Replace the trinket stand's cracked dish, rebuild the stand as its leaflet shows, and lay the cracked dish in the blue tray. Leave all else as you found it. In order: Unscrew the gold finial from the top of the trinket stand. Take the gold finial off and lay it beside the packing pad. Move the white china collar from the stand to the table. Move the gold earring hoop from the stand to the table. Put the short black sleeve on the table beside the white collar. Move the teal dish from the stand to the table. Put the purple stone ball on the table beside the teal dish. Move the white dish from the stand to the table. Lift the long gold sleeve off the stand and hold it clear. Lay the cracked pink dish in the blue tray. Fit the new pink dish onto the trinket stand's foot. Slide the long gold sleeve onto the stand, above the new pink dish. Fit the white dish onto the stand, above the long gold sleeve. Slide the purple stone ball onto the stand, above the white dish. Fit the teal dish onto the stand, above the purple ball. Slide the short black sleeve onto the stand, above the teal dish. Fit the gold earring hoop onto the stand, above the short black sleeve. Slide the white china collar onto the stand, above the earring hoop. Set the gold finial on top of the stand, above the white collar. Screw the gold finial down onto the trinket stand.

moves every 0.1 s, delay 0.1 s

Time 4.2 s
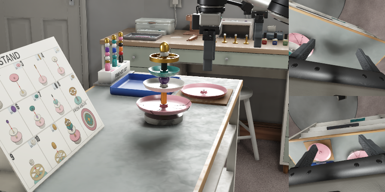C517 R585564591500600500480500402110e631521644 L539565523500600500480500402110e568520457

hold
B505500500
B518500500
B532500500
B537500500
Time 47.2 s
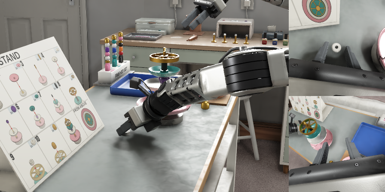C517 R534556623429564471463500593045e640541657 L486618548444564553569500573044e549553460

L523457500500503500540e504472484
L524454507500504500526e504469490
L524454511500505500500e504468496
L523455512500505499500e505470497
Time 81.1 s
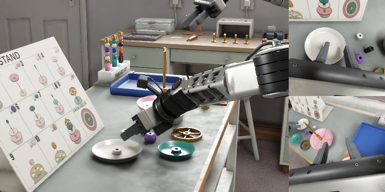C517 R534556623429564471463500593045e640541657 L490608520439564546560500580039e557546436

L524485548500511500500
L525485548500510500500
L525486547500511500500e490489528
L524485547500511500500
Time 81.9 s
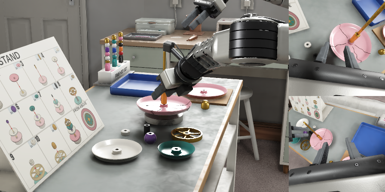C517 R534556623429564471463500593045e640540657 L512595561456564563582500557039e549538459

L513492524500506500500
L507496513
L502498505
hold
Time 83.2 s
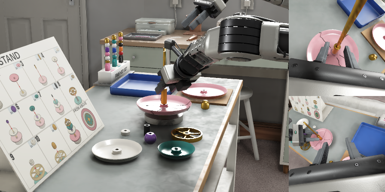C517 R534556623429564471463500593045e640540657 L514598580462564567587500549039e548540476

hold
hold
L500500500500500500469
hold
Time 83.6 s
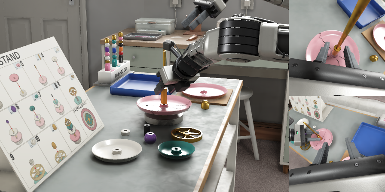C517 R534556623429564471463500593045e640540657 L513599580462564567587500549039e548541477

hold
hold
L500498500e500496502
L500489500e501489500
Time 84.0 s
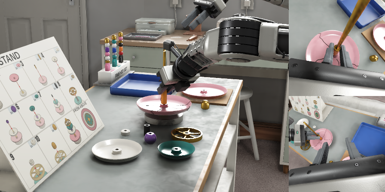C517 R534556623429564471463500593045e640540657 L513599580462564567587500549017e548541477

R500502499 L500477500e502483499
R498508493 L500464499e504475496
R495516485 L500453499
R492526476 L500448500
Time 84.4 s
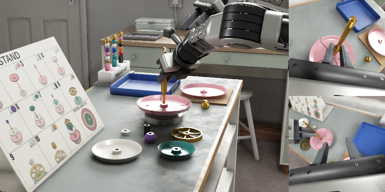C517 R533558621429564471463500593045e640540657 L513587580462564567587500549017e549533476

R490534470 L500449500
R489536467 L500449499
R490537466 L500451499
R490536466 L500455500
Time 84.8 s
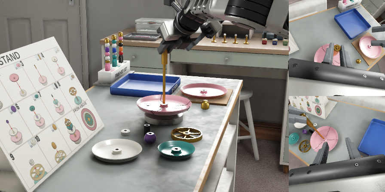C517 R529570610429564471463500593045e633541656 L513567580462564567587500549017e551523474

R490537467 L500462498e506485499
R489537467 L498471487e505488489
R490536467 L494479474e504494477
R490533469e470510489 L491490463e503501467
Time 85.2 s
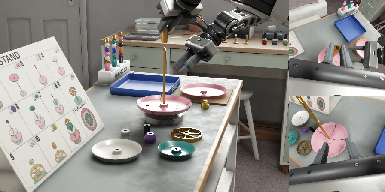C517 R524589593429564471462500593045e621544654 L513550577462564567587500549017e554517472

R491530474 L491500457
R493521481 L490504455
R496514488 L490505454
R498506494 L490505454
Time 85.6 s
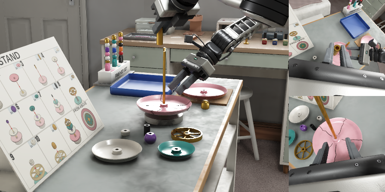C517 R521600583429564471463500593045e610549649 L508549558462564567587500549017e555519456

L490505455
R500500500 L491504459
L493503464
L494502474e508505482
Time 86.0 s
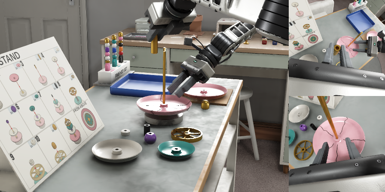C517 R521601582429564471463500593045e609550648 L504551539462564567587500549017e559525441

L496502484e506501489
L498501493
L500500498
hold
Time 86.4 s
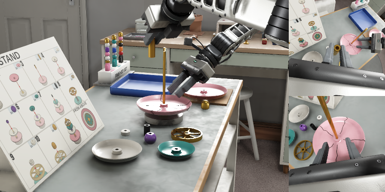C517 R521601582429564471463500593045e609550648 L503552533462564567587500549017e561526436

hold
R493506497
R486512494
R483515493
R484514493
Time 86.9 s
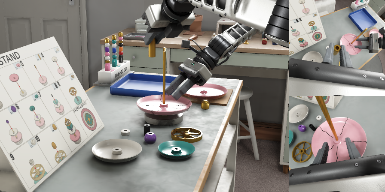C517 R518604581429564471463500593045e606552647 L503552533462564567587500549017e561526436

R489511495
R494507497
R497502499
hold
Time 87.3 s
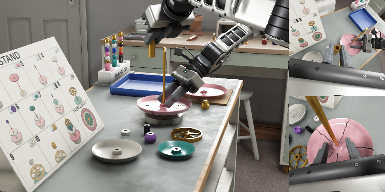C517 R513608579429564471463500593045e601554643 L503552533462564567587500549017e561526436

R500500500
R500500500500500500466
hold
hold
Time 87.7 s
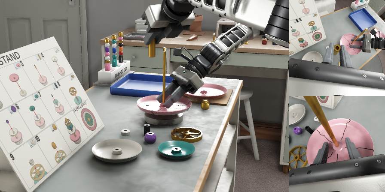C517 R512608578429564471463500593031e601555643 L503552533462564567587500549017e561526436

hold
R500498500
R500488500
R500474500e501484502
R500459500e502474504
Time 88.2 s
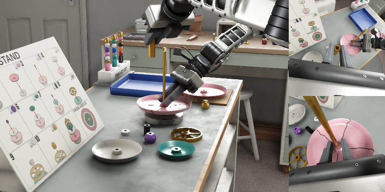C517 R512608578429565471463500593023e601554643 L503552533462564567587500549017e561526436

R501449500e504472503
R501445500e505472502
R500444500e505472501
R500446500
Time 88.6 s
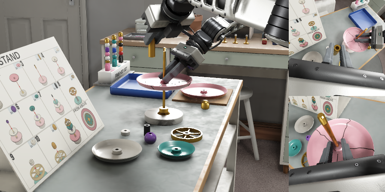C517 R512589579429564471463500593023e603542645 L503552533462564567587500549017e561526436

R500445500
R500452500
R499458502
R498469515500505501500
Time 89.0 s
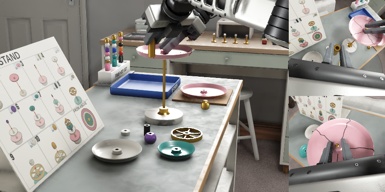C517 R512564579429564471463500593023e604533644 L503552533462564567587500549017e561526436

R495478530500510500500
R493491545500513500500e513496507
R492503552500515500500
R492515554500515501500
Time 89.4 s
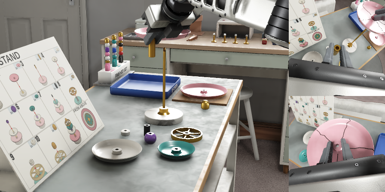C517 R511554590426565480474500597023e607530645 L503552533462564567587500549017e561526436

R492522551500513500500
R493527548500511500500
R493530544500510500500
R494533543500509500500e507511505
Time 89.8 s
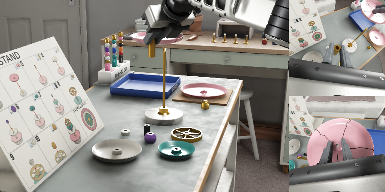C517 R507561610424564494492500600023e613535649 L503552533462564567587500549017e561526436

R494534542500508500500e506510504
R494535541500508501500
R494535541500509501500
R494534541500508500500
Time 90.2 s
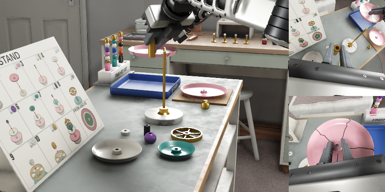C517 R504578631424564505506500600023e615540651 L503552533462564567587500549017e561526436

R494534541501508500500
R495535541501508500500
R495535540500508500500
R495537536500508500500e490513495
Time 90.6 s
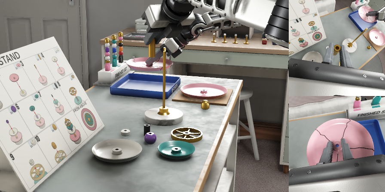C517 R502594649425564514519500598023e614546651 L503552533462564567587500549017e561526436

R496540530500507500500e487512493
R497537518
R499531507
R500521501
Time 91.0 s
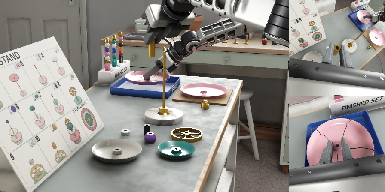C517 R500609661427564521528500596023e609552648 L503551533462564567587500549017e561525436

R500512500
hold
hold
hold
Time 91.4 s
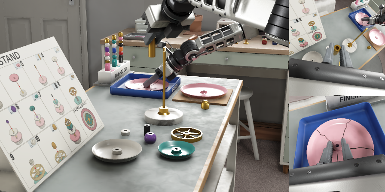C517 R500617662426564521528500596023e607555647 L503552533462564567587500549017e561526436

hold
R500501500500500500521
hold
hold
hold
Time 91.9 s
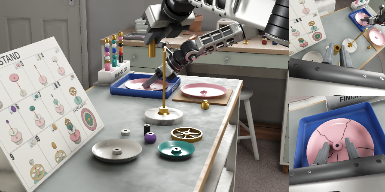C517 R500617662426564521528500596044e607555647 L503552533462564567587500549017e561526435

R501498499
R505489498
R510477497
R518467495
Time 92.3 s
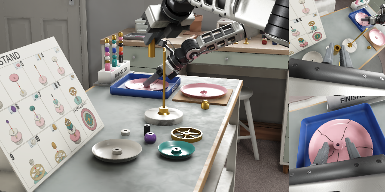C517 R501614662426564521528500596044e609554648 L503552533462564567587500549017e561526435

R527464491500499500500
R538475487500497500500
R546490483500496500500
R550499481500496500500
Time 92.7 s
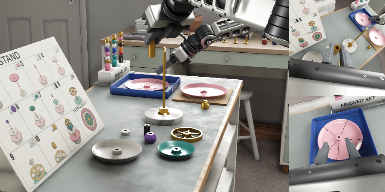C517 R515602657426564520525500597044e622549654 L503552533462564567587500549017e561526435

R551502480500495500500
R551503480499495499500
R550503481499495499500
R550503481500495500500
